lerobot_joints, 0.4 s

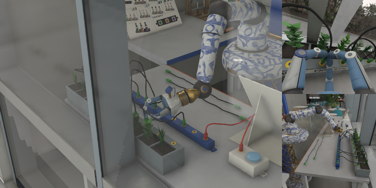R joints -16 68 9 79 48 -55 67, 790 122 122, 92 -29 -25, -33 -93 -14, 1, tips 0 -13 133, 3 2 135, -8 6 132. Torso joints 577. Base. Camera 1644 1354 1013, -50 -73 -47, -81 59 -5
{"j1.pos": -15.7, "j2.pos": 67.9, "j3.pos": 8.9, "j4.pos": 78.5, "j5.pos": 47.7, "j6.pos": -55.3, "j7.pos": 67.1, "grip.pos": 1, "thumb_x.pos": 0.0, "thumb_y.pos": -12.6, "thumb_z.pos": 132.5, "index_x.pos": 2.5, "index_y.pos": 2.4, "index_z.pos": 134.9, "middle_x.pos": -7.8, "middle_y.pos": 6.4, "middle_z.pos": 132.4, "t1.pos": 577.1, "forward.pos": 0.0, "left.pos": 0.0, "turn_left.pos": 0.0}

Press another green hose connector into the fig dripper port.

{"j1.pos": -15.9, "j2.pos": 68.6, "j3.pos": 8.9, "j4.pos": 78.5, "j5.pos": 47.6, "j6.pos": -55.6, "j7.pos": 67.3, "grip.pos": 0, "thumb_x.pos": 0.0, "thumb_y.pos": -3.0, "thumb_z.pos": 126.3, "index_x.pos": -12.5, "index_y.pos": -6.9, "index_z.pos": 119.9, "middle_x.pos": 2.7, "middle_y.pos": -1.9, "middle_z.pos": 123.0, "t1.pos": 576.6, "forward.pos": -0.2, "left.pos": 0.0, "turn_left.pos": 0.0}
